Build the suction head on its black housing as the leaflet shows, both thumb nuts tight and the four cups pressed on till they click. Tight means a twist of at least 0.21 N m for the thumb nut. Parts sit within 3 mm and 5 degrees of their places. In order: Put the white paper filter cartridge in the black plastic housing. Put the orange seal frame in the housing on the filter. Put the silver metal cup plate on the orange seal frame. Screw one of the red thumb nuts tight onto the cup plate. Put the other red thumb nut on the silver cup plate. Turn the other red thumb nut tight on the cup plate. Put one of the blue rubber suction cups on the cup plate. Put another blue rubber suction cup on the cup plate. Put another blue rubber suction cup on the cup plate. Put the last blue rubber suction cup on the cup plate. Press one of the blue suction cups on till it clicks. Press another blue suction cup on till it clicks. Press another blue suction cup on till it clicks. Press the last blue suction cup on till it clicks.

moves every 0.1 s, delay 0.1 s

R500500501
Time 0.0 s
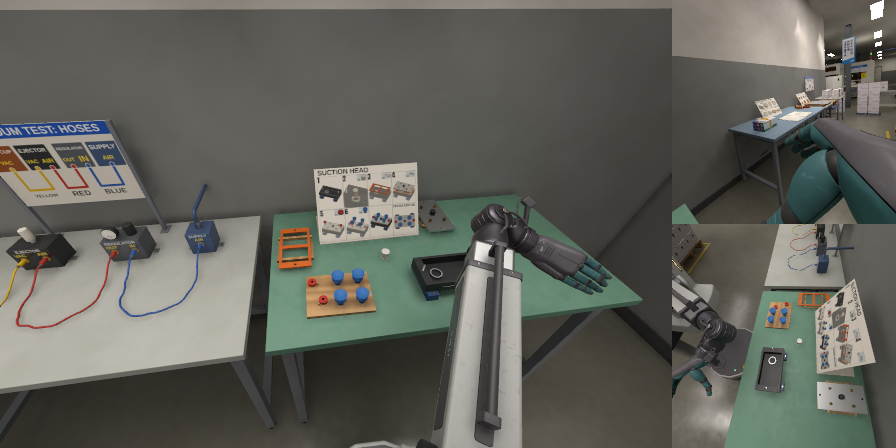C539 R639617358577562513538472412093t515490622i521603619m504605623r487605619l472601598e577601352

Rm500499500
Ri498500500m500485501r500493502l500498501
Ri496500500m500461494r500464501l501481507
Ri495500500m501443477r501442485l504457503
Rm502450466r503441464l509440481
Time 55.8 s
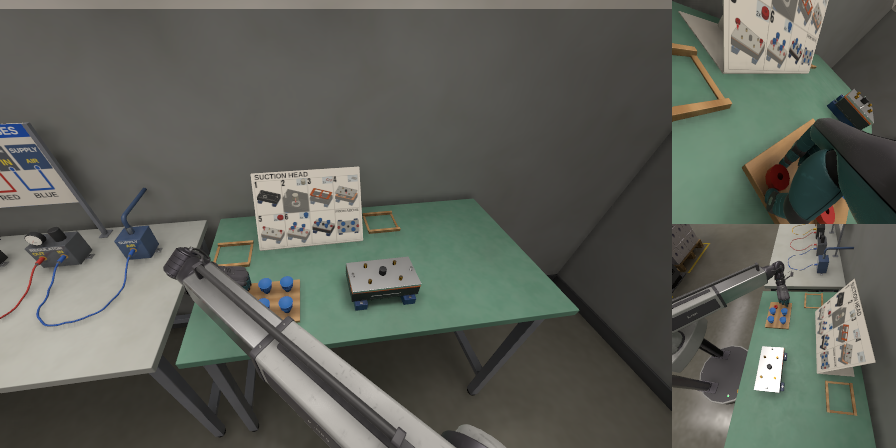C539 R420683388500600500588500547012t515525622i515567623m506536587r491531578l482532570e418633356

Rt500506499m500498496r500499496l502499496
Rm500498496r500499496l501499496
Rm500498496r500499496l501500497
Rt500507498i500495499m500499496r500499496l501500497
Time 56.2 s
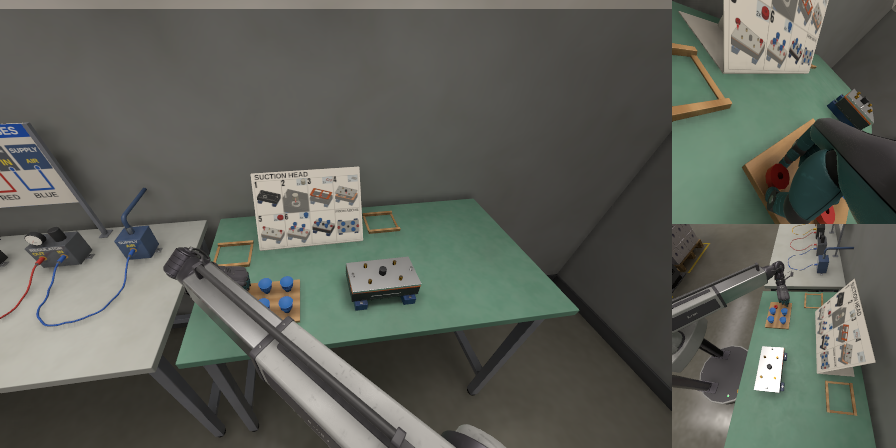C539 R420683388500600500588500547009t515526622i516566622m506534582r492530574l483531565e418633356

Rm500499496r500499496l501500497
R501495501t501508498i501494499m500499496r500499496
R501488501m500499496r500499496l500500498
R501481501m500500496r500500496
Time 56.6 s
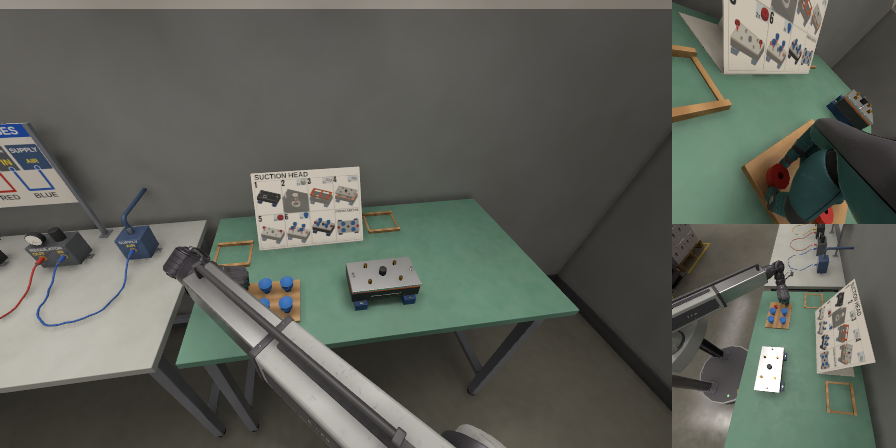C539 R420683388500600500588500547008t515526622i515566622m506532577r492529569l484530561e418632356

R500477501l500501498
R501476500m500500497r500500497
R501475500
R504475501500501500500r500500497
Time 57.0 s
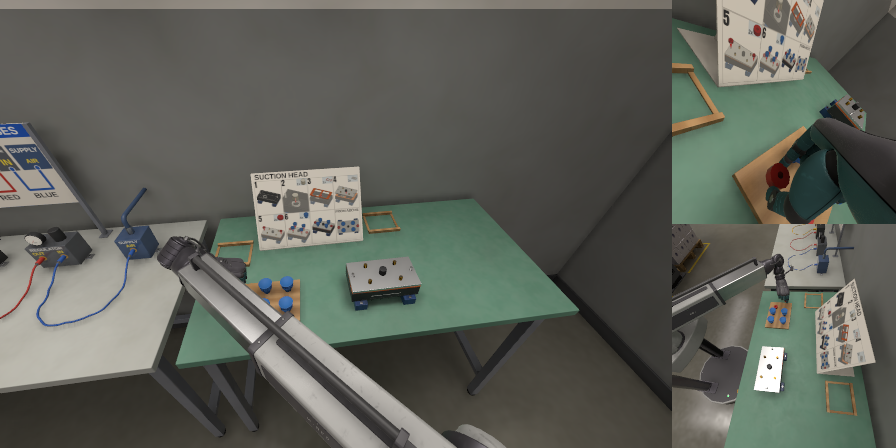C539 R420672388499600500588500547008t515526622i516566623m507532572r492528566l483531558e418624356

R509475502
R517477502500501500500
R526481502500502500500
R533484503500502500500
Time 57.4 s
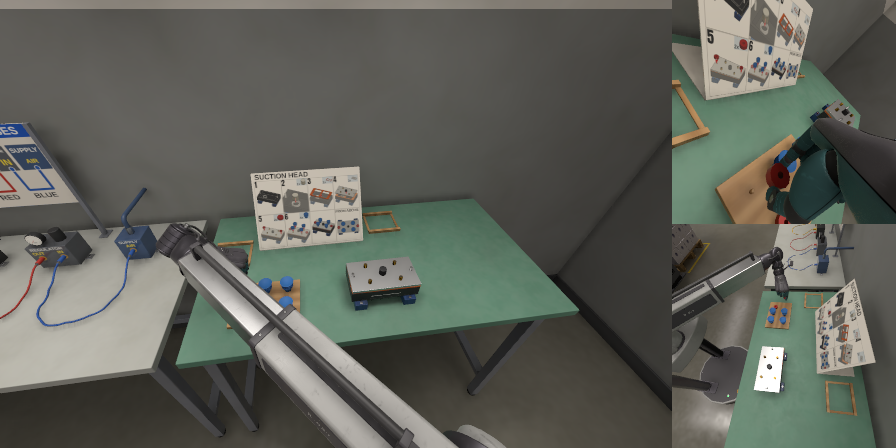C539 R425662388499600501589500546008t515526622i516566623m507532571r492528565l483531557e421615356

R537488504500503500500
R541490504500503500500
R544493504500503499500i501492499m500500499l501500500
R547496504500503499500t501508498
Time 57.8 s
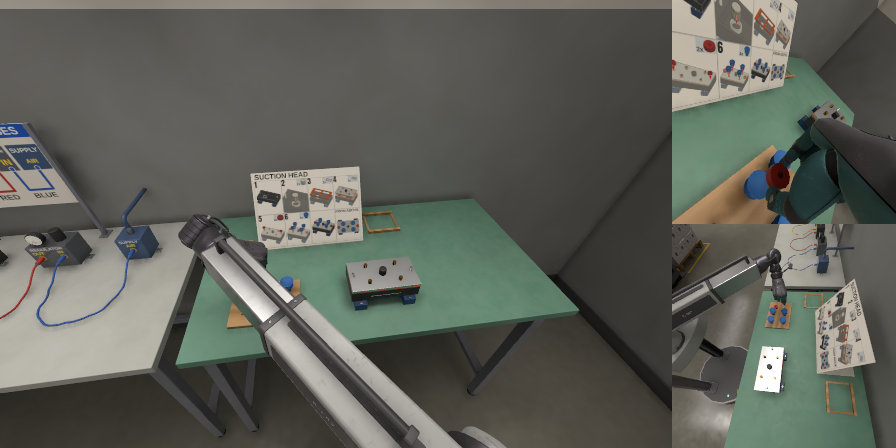C539 R442657389499600501591501542008t515526622i516566623m507532571r492528565l483531557e434610356

R549497504500504500500t501509497i501490498
R551498504500504500500t501511497i501489498
R553499504499504499500i501490498m500500499
R553500504499504499500t501512497i501489498
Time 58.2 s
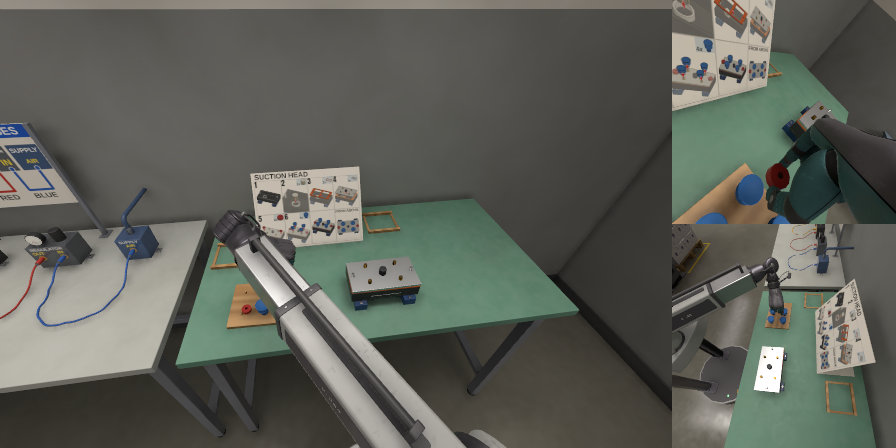C539 R463656391499600501593501537007t515527621i516566623m507532571r492528564l483531557e452609357

R553500504500504499500t502512497
R554500505500504499500
R554499505500504500500
R554499504500504500500
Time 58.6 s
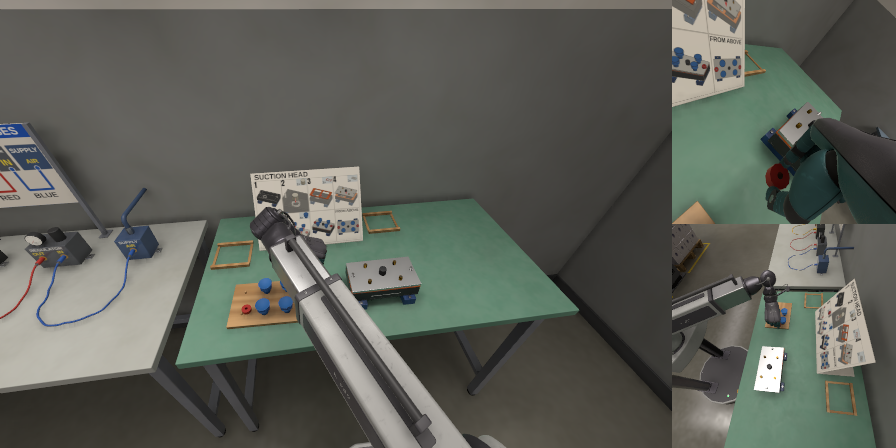C539 R485656392500600500595500532007t515526622i515565623m507532570r492528564l483531557e471610359

R553500504500504499500
R553500505500504499500
R553500505500504499500
R554500504500504499500
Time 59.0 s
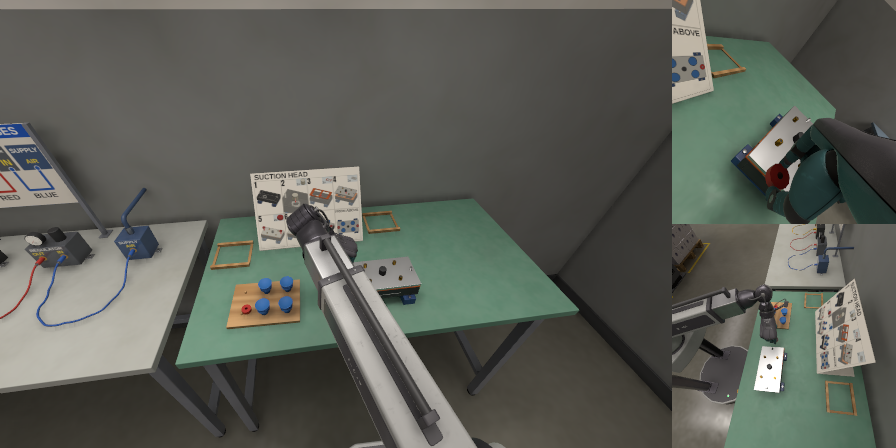C539 R508656394499600500597501526007t515526622i515565623m507532570r492528564l483531557e490610360

R554500504501504499500
R552500504501503499500
R550501504500503500500
R548501504500504500500
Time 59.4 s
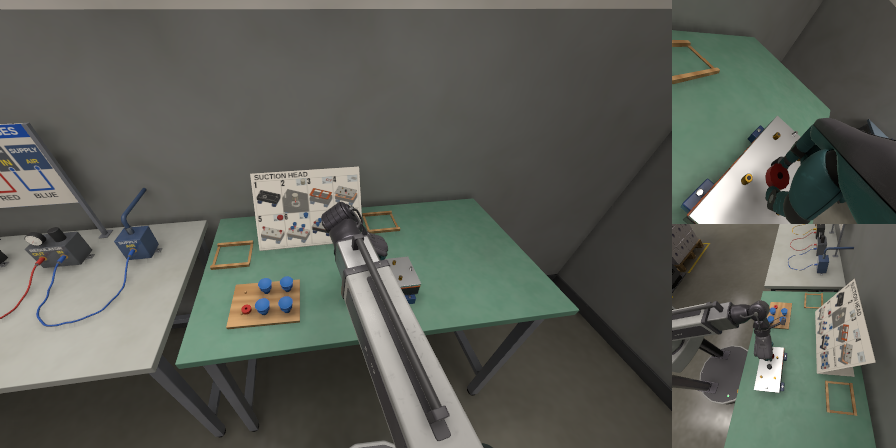C539 R528656395500600501598500522007t515526622i515565623m507532570r492528564l483531557e508610361

R546501505500504499500
R543501504500503499500
R540502504500503499500
R536503503
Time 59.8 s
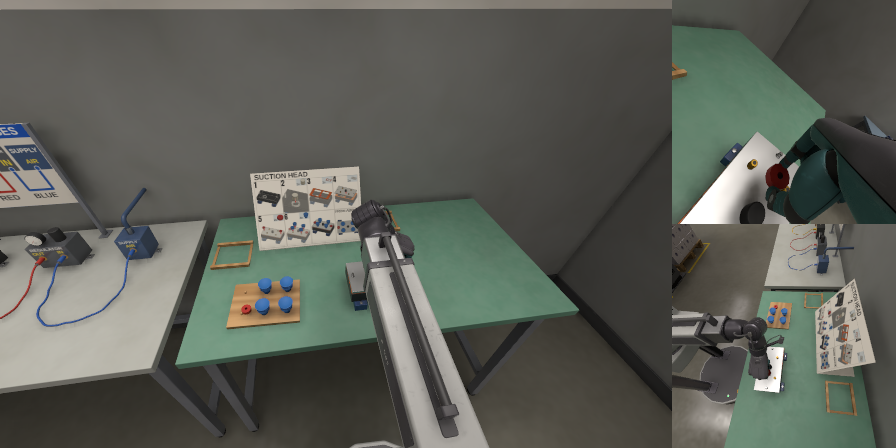C539 R549657396499600500599501516007t515526622i515565623m507532570r492528564l483531557e524610363

R532504503500502499500
R525506503
R515510502
R506510501501501500500
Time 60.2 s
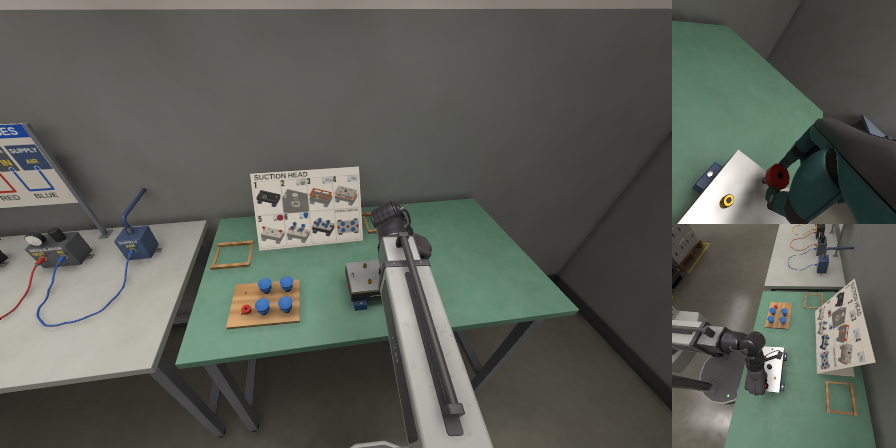C539 R561659397500600500599500514007t515526622i515565623m507532570r492528564l483531557e535612364

hold
hold
hold
hold
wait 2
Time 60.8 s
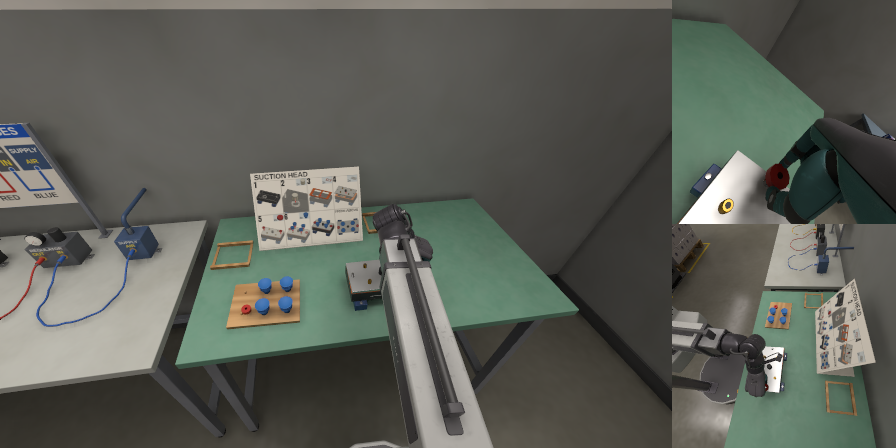C539 R562661397500600501599500513007t515526622i515565623m507532570r492528564l483531557e536614364

R501502500
R501504500
R500504501
R500504501
R500505501
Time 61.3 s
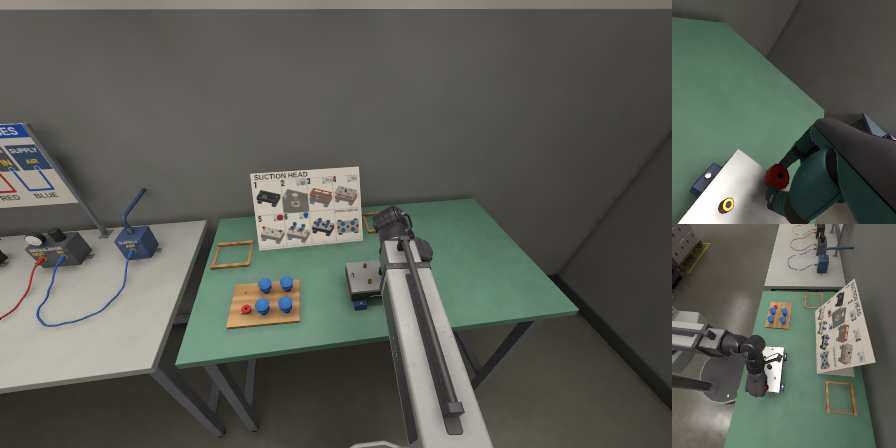C539 R562662397500600501599500513007t515526622i515565623m507532570r492528564l483531557e536615364

R501505501
R501505501
R501505500
R500504500
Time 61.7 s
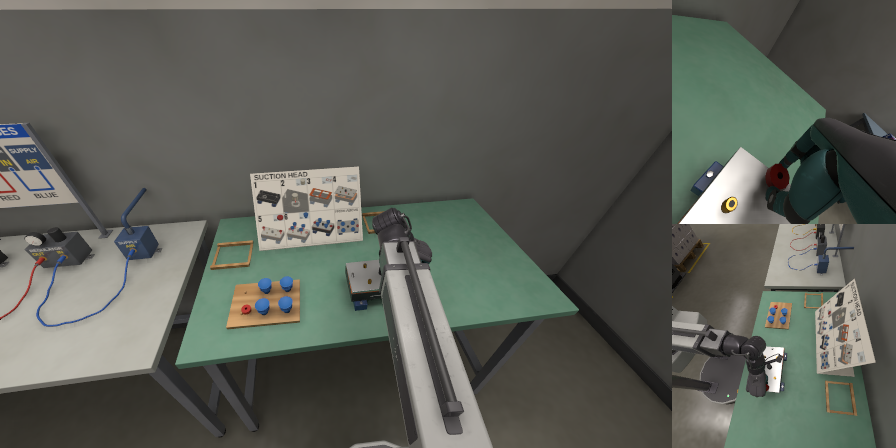C539 R562664397500600501599500513007t515526622i515565623m507532570r492528564l483531557e536617364

hold
R501500501
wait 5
Rt501507498i501495499
R500501501499500499500t500501500i500499500r500500499
R499501501t500499500i500501500r500500501
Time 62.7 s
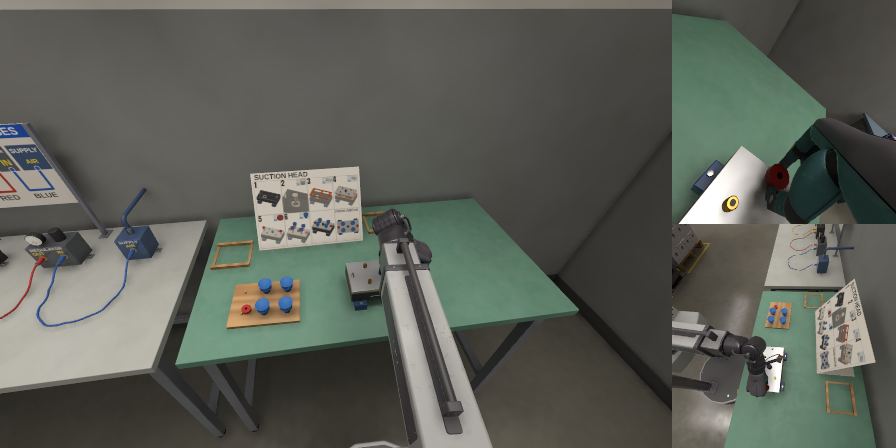C539 R562665397500600501599500513008t516526622i515565623m507532570r492528564l483531557e536617364

Rr499500500
R498501501t500499500r500500499
R496501501t500498500i500501500r500500499
R495501501t500495500i500504500
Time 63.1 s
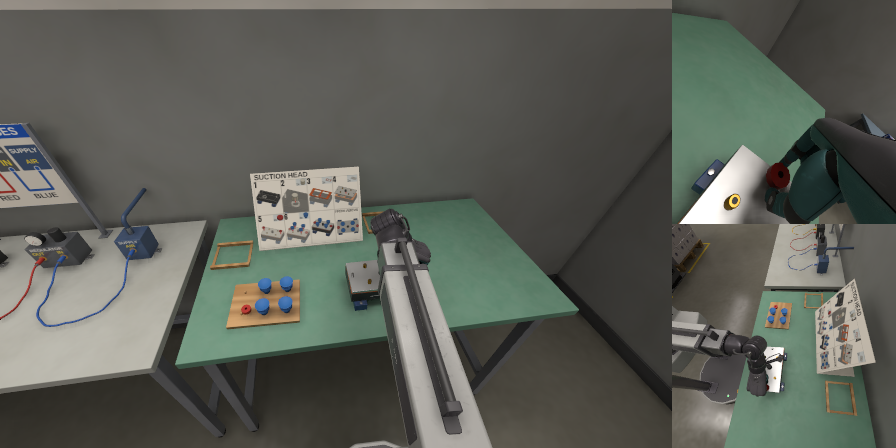C539 R562665397501600500599499513010t515525622i515567623m507532570r492528565l483531557e535617365

R494501500t500495500i500507500m500501507r500500503l500500506
R492501493t500497500i500506500r499502509l499500505
R491501487t499500500i500503499m500503512l499501509
R490500487t500501500i500499499m500502507r499501505l500501505
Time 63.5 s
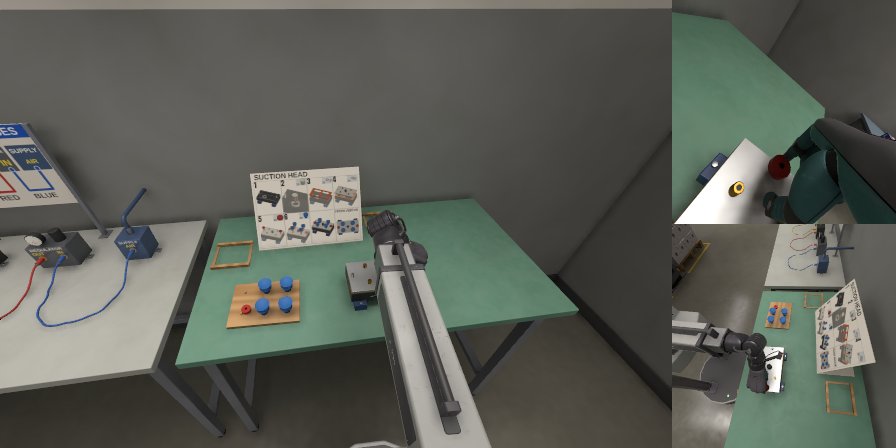C539 R559665395501600500599499513021t515520622i515579623m507533576r492529571l482531562e533617363

R489500491i500495499m500502505r500501505l500501506
R488500497i500494499m500501503r500501503l500500505
R489500502i501495500m499501503r500501503l500501504
R492500510i501495500m499501503
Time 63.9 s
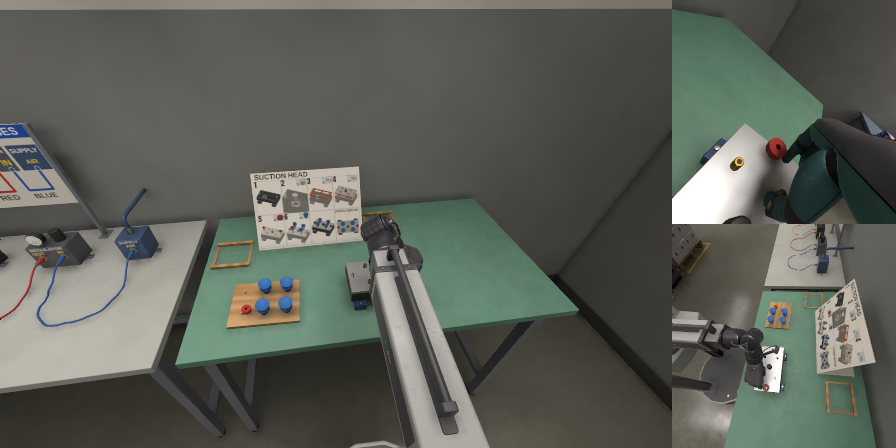C539 R554665392501600500599499513020t515521622i514576622m507535583r492531577l482532569e529617359

R495501515i501496500m500501503
R499501520i501498501m500501502l500500501
R504501521i501503501
R509501517i500507501
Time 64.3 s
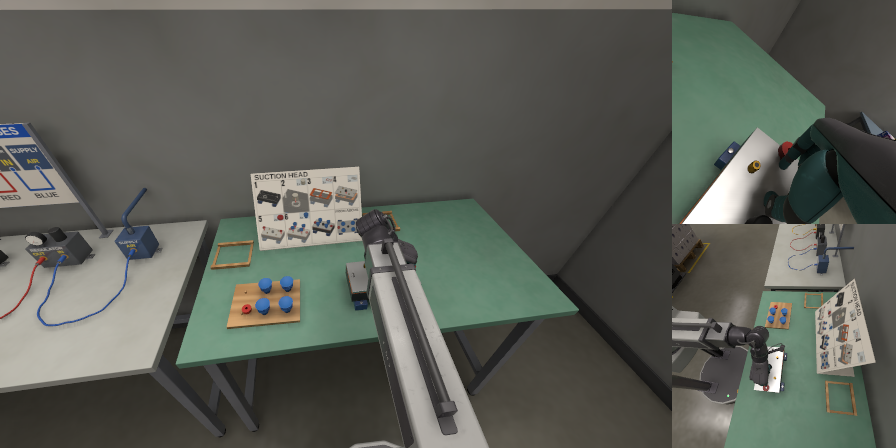C539 R552665397501600500599499513015t515521622i516566622m506536586r492531578l482532570e527617364

R512501511i500510501
R514500504i499512501
R515500499i499513501
R512500492i498512501
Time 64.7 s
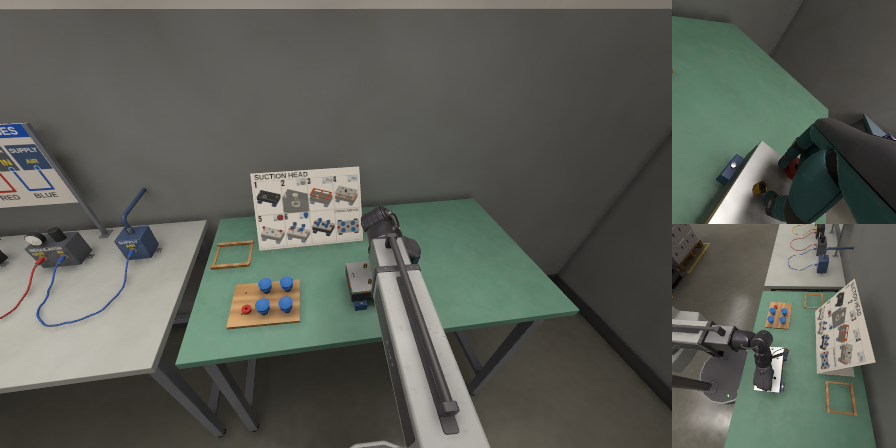C539 R556665401501600500599499513016t515521622i517569623m506536587r492531578l482532570e530617368

R508500485500500500500i498511500
R503500481i498505500
R498500482i498499500
R494500486i498496500
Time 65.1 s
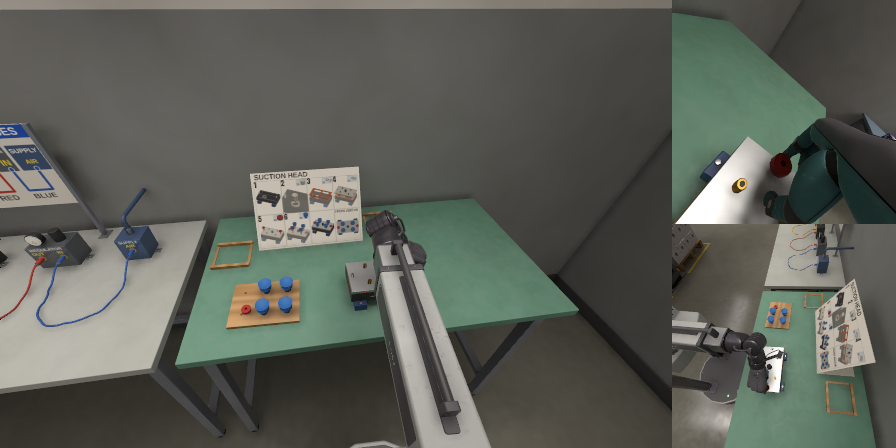C539 R558665395501600500599499514024t515521622i515583623m506536587r492531578l482532570e532617363

R491501492i499494500
R489501497i500493500
R489501502i500494500
R492500509i501495500
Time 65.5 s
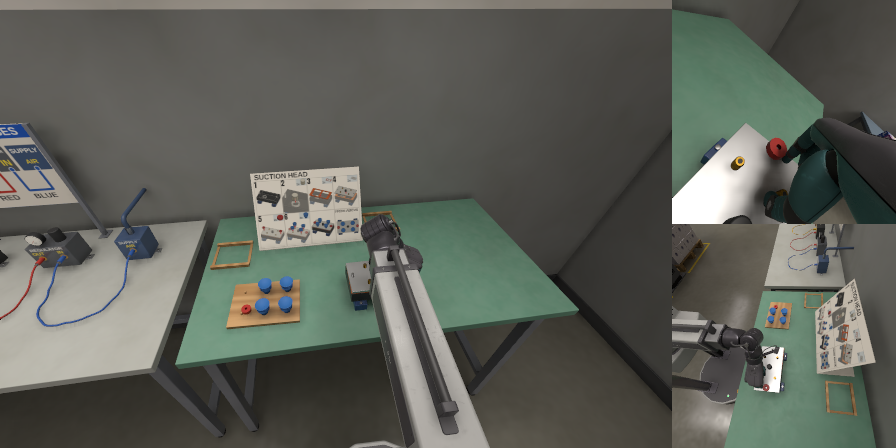C539 R554665392501600500599499513021t515521622i514578623m506536587r492531578l482532570e529618359

R495500516i501495500
R500501521
R504501521i500503500
R509501516i500507500
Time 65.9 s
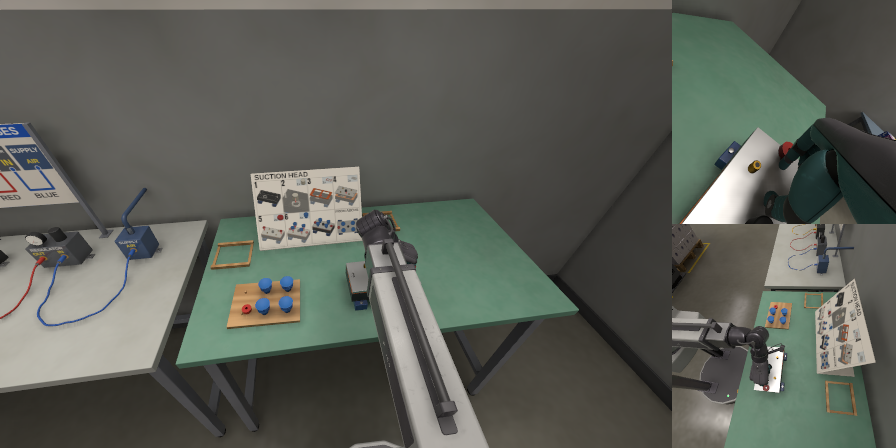C539 R552665397501600500599499513015t515521622i515566622m506536587r492531578l482532570e527618364

R512500511i500510500
R514500505i499512501
R515500499i499514501
R512500491i498513501
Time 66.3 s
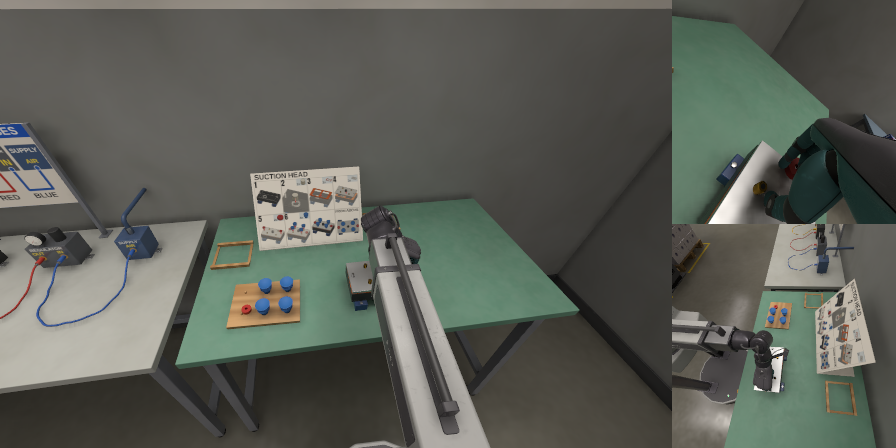C539 R556665401501600500599499514016t515521622i517568622m506537587r492531578l482532570e530617368

R508500485i497512500
R503500482i497506500
R498500482i498500500
R494501486i499496500
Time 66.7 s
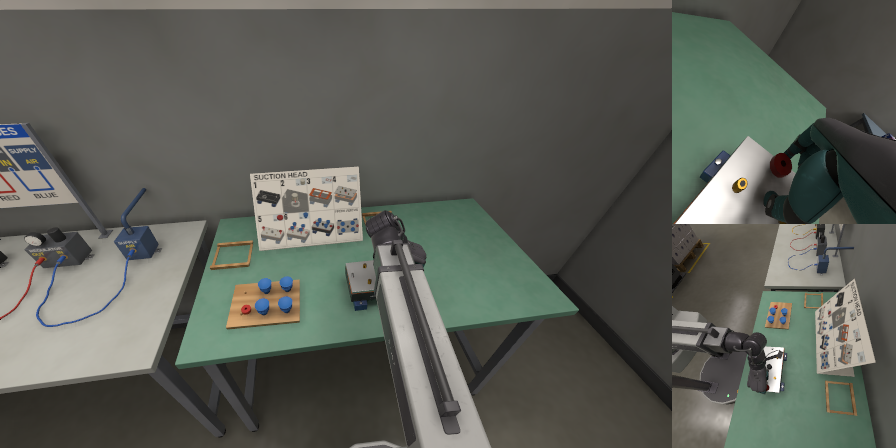C539 R558665395501600500599499514024t515521622i514583623m506536587r492531578l482532570e532618363

R492501492i500493500
R490500498i501493500
R489500503i501495500
R491501509i501494500
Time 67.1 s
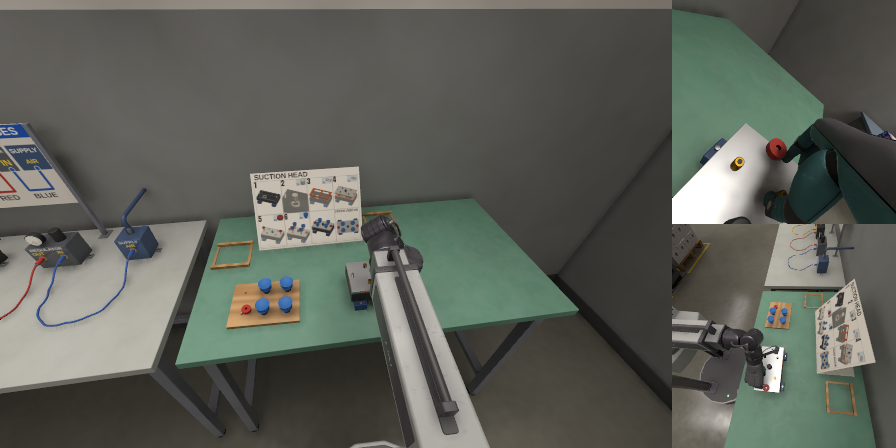C539 R555665392501600500599499513022t515521622i514579623m506536587r492531578l482532570e529618359

R494501515i502494500
R499500520i502496500
R504501522
R509501517i500506501
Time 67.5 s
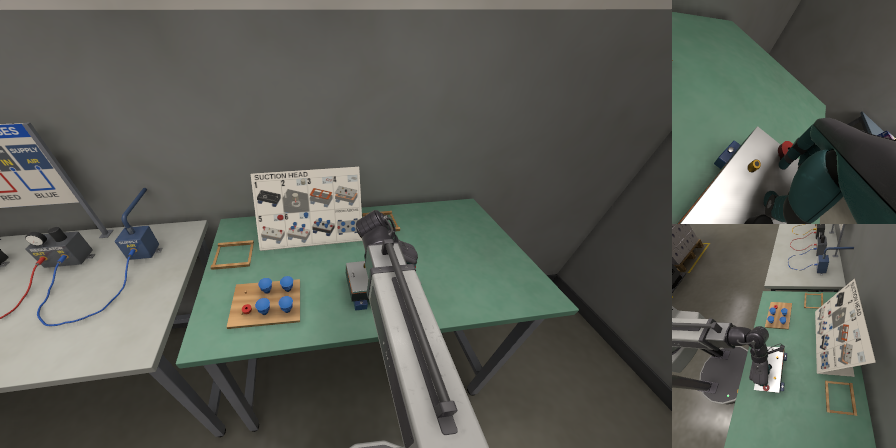C539 R552665397501600500599499513015t515521622i516565622m506536587r492531578l482532570e527618364

R512501511i500509501
R514500505i499511501
R514500499i499513501
R512500492i498513501
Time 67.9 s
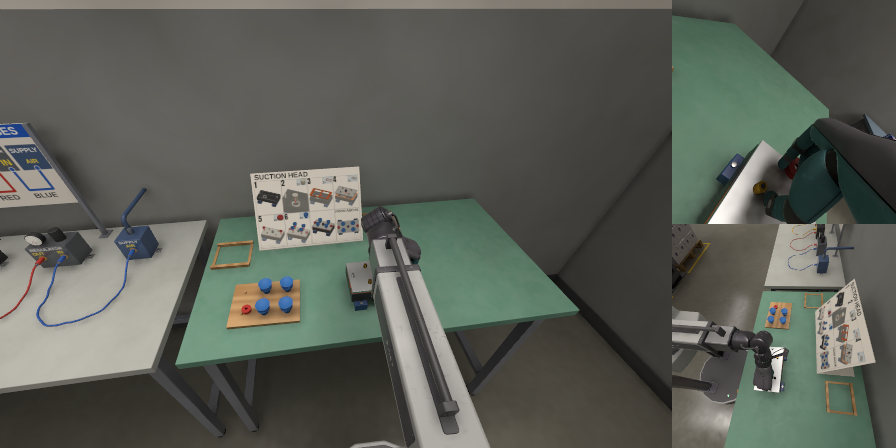C539 R555666401501600500599499514015t515521622i517567622m506536587r492531578l482532570e530618368

R508500486i497512500
R503500481i498507500
R498500482i497501500
R494500486i498496500
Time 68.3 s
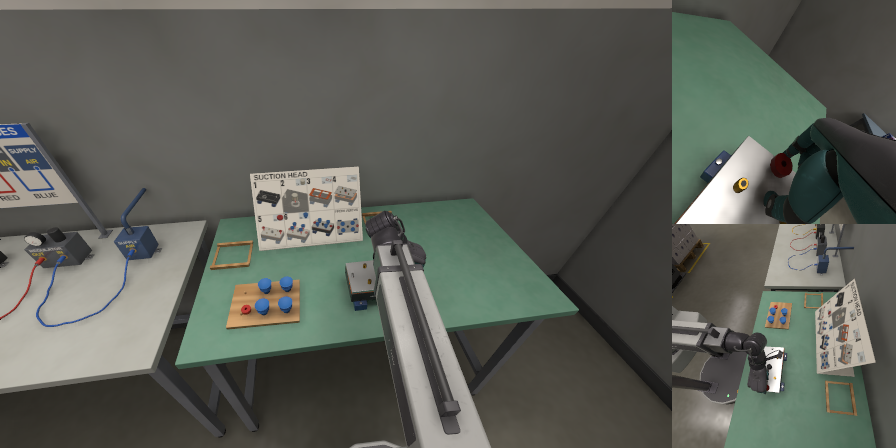C539 R558666395501600500599499514024t515521622i516583623m506536587r492531578l482532570e532618363

R491500491i498494500
R490501497i500494500
R489501502i501493500
R491501509i501495499
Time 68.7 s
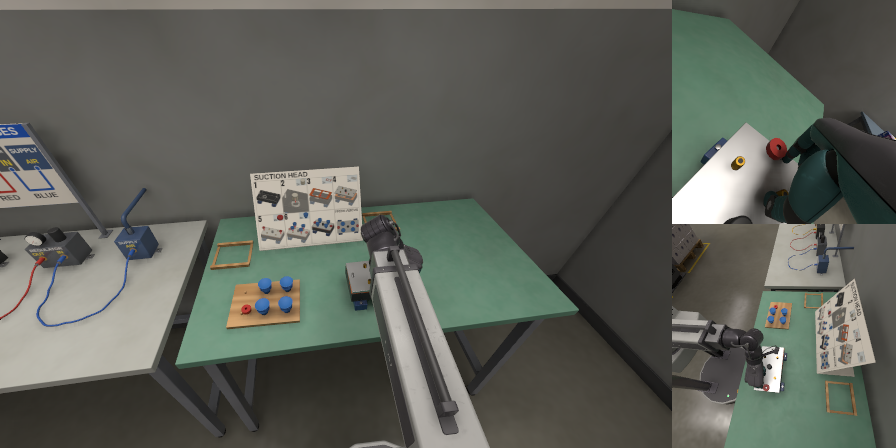C539 R554666392501600500599499513021t515521622i514578623m506536587r492531578l482532570e529618359

R495500515i501495500
R499500520i501497500
R504501522
R509501517i500507501
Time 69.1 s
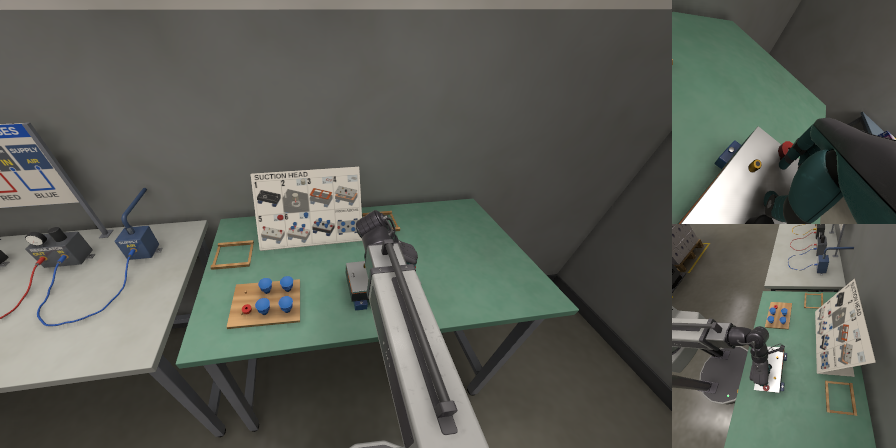C539 R552666397501600500599499513015t515521622i515566622m506536587r492531578l482532570e527618364

R512500511i499509501
R514500504i499511501
R515500499i499513500
R512500491i498514500
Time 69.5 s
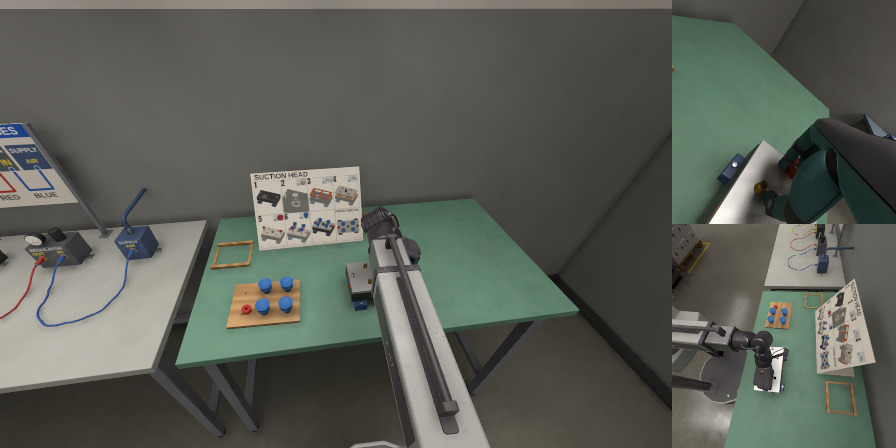C539 R556666401501600500599499514015t515521622i517567623m506536587r492531578l482532570e530618368

R509500486i497513500
R505500488i497507500
Ri498500500
Ri500496500
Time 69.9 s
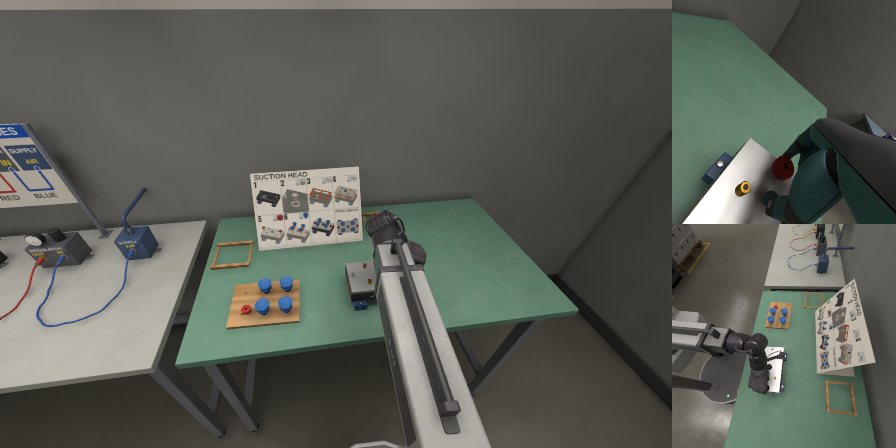C539 R558666397501600500599499514023t515521622i515582623m506536587r492531578l482532570e532618364

Ri501493500
Ri501492500
Ri501492500
Ri501491500
Ri501491500
Ri501490500
Ri501489500
Ri501488500
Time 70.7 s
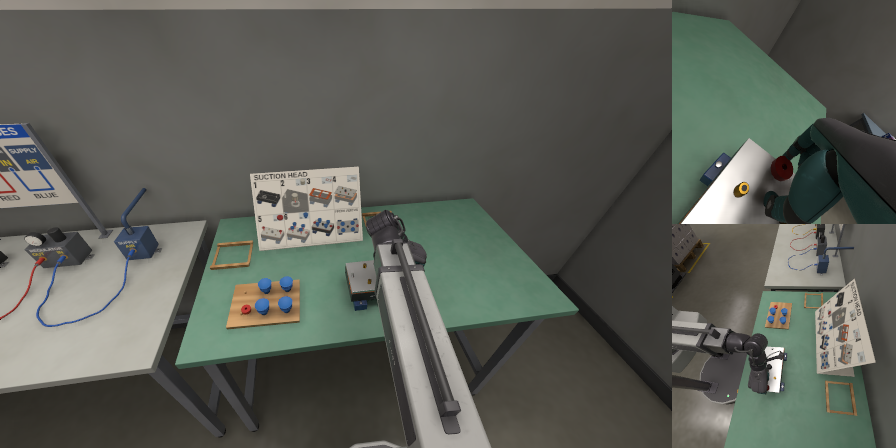C539 R559666397501600500599499513021t515521622i515578623m506536587r492531578l482532570e532618364

Ri501488499
Ri501487499
R497501495i501487499
R495501488
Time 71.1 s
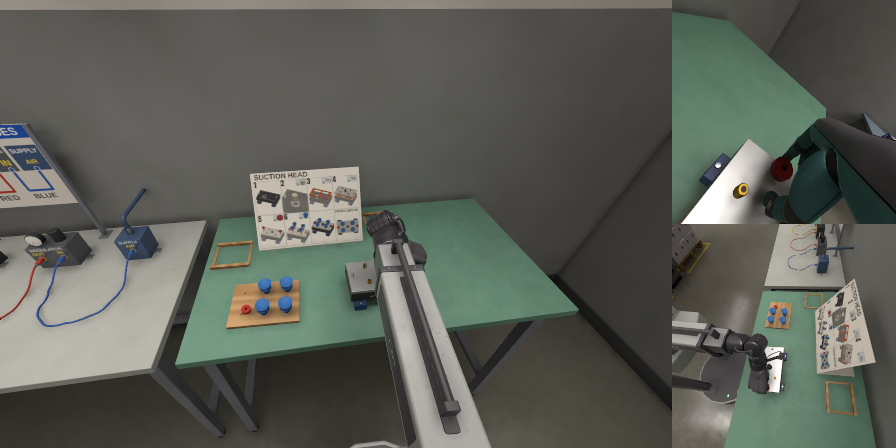C539 R559666397501600500599499513021t515521622i515577623m506537587r492531578l482532570e532618364

R491500486i502486499
R488500490i502485498
R487500496
R487501502
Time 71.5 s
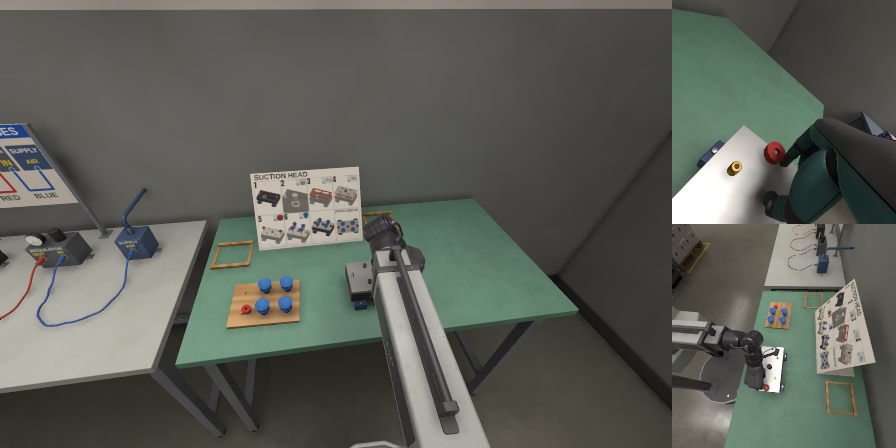C539 R556666392501600500599499513018t515521622i515571623m506537587r492531578l482532570e530618360

R490501508i501499500
R495500513i499508501
R499500517i499510502
R503500518i499509501
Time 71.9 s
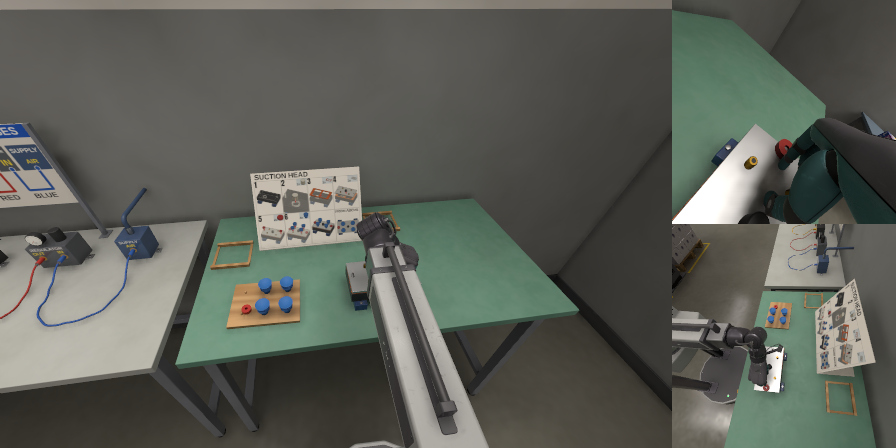C539 R552666394501600500599499513014t515521622i516565622m506537587r492531578l482532570e527618362

R508501516i499511501
R511501512i499512500
R514501505i499514500
R515500499i499514500
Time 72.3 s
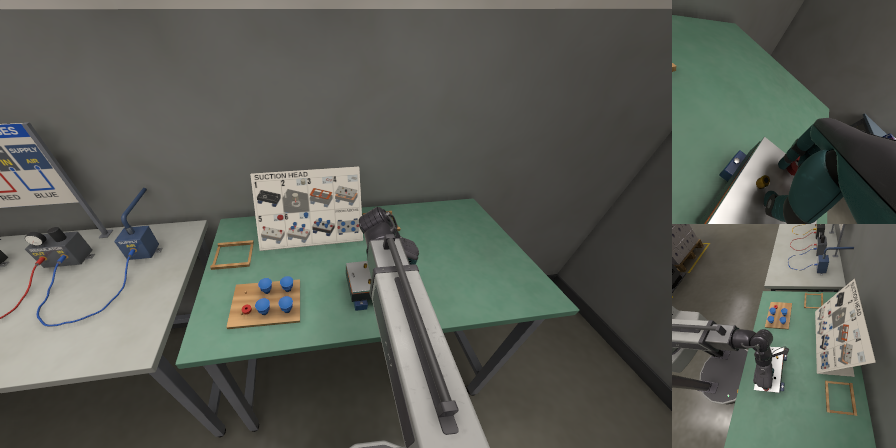C539 R554666401501600500599499514016t515521622i516569623m506537587r492531578l482532570e529618368

R512500492i498512500
R508500487
R504500493i498503500
R501500502i500496500
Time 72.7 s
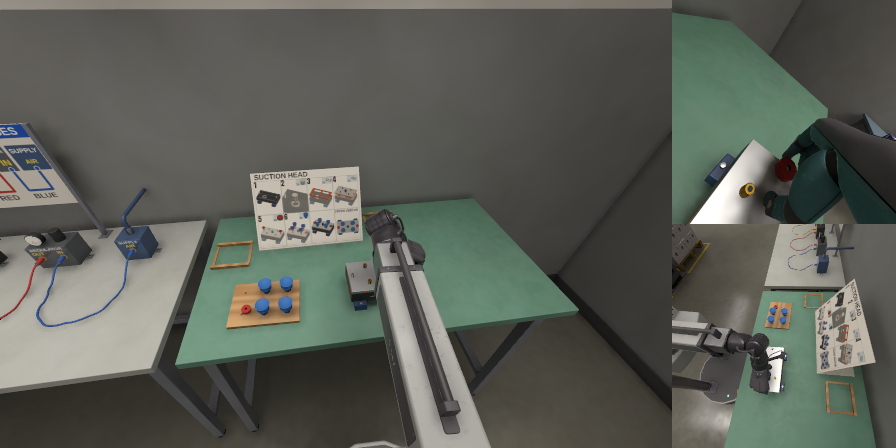C539 R558666398501600500599499514023t515521622i515581623m506537587r492531578l482532570e532618365

R498501494i500493500
R497501477i501493500
R511500483i500492500
R528500504i500490500
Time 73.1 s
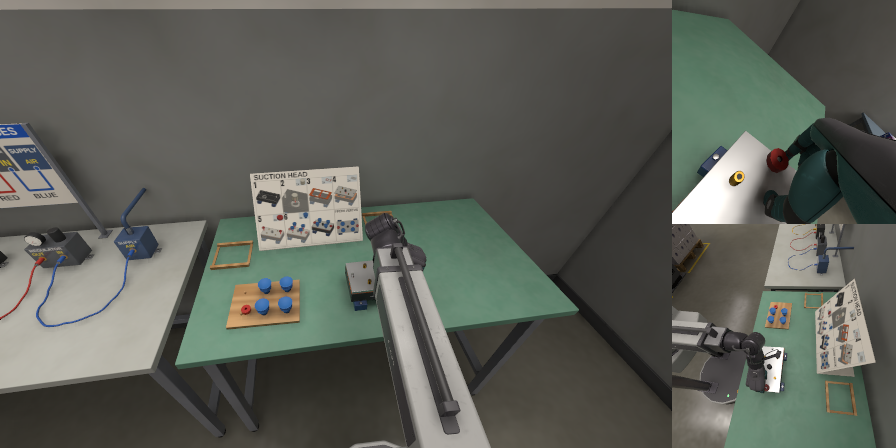C539 R558666392501600500599499514021t516521622i515579623m506536587r492531578l482532570e532618361

R529501524i500497500
R516501533
R492501521i500501500
R474501499t511514499i500501500
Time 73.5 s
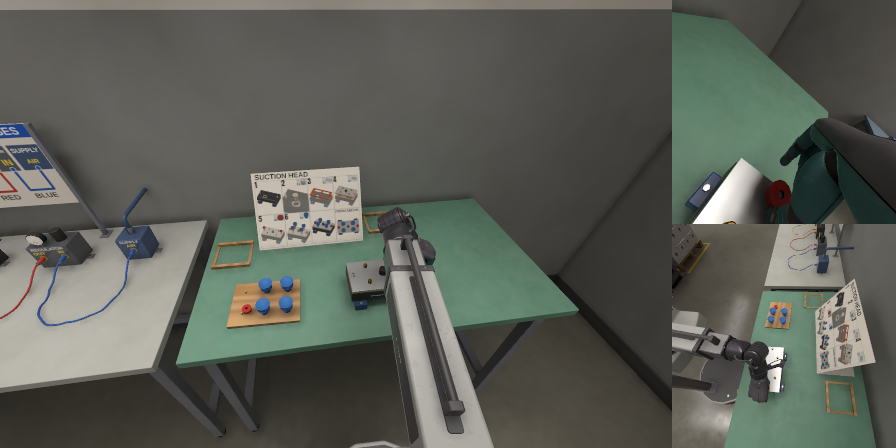C539 R566666402500600500599500514029t510511623i515573623m506536587r492531578l482532570e539618368

R473501478t506510499
R485501468t503505499
R508501481t500501500
R528500504t499499500i500492500
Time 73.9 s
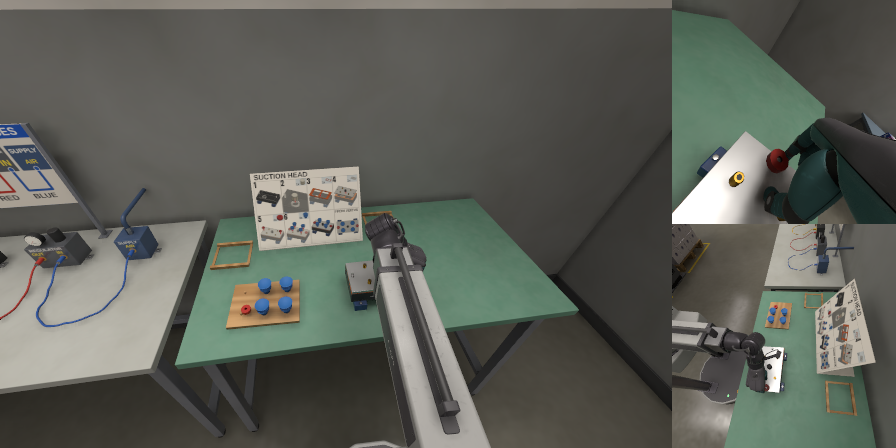C539 R558666392501600500599499514017t518525621i515578623m506536587r492531578l482532570e532618361

R529500524t498497501i500497500
R516500533
R493501521i500501500
R474502499t510514499
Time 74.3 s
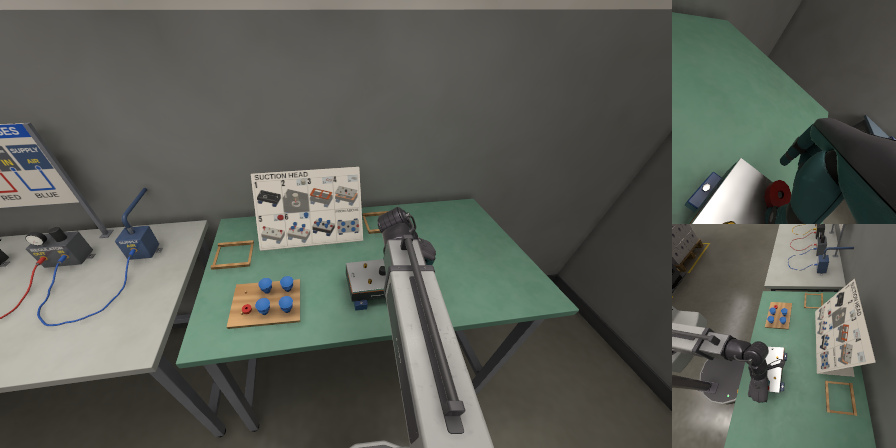C539 R566666402500600500599500514029t510510623i515573623m506536587r492531578l482532570e539618368

R472501478t506511498
R484501468
R508501481t500501500
R528500504t498497501i499492500
